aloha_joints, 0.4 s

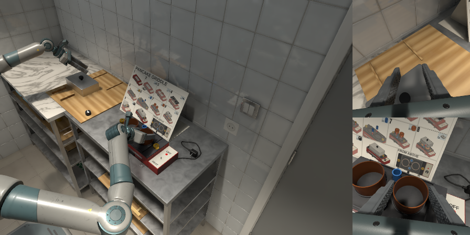R joints 67 54 -65 115 -135 63 46, 730 -252 122, 74 22 -63, 28 -96 0, 79. L joints 74 56 -59 74 -91 61 -17, 818 442 161, 61 -35 -71, -49 -87 1, 51. Torso joints 711. Base. Camera 170 -940 981, 58 50 -65, 69 -72 5
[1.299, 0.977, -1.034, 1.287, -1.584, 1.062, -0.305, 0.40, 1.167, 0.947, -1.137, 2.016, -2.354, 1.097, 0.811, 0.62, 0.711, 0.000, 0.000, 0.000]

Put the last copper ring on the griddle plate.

[1.299, 0.976, -1.034, 1.285, -1.584, 1.062, -0.306, 0.40, 1.168, 0.941, -1.139, 2.013, -2.358, 1.109, 0.815, 0.71, 0.711, 0.000, 0.000, 0.000]
